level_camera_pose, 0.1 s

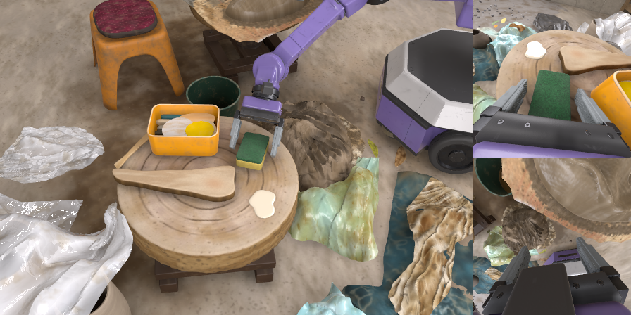R 192 642 1270, 0 100 0, 27 0 96, 94. L 38 809 776, -22 57 -79, -96 0 27, 94. Camera 1107, 0 74 68, 100 0 0
R548660568500600500527500596094 L509702444478557421404500527094

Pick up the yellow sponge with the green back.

L509703444477557421404500528094
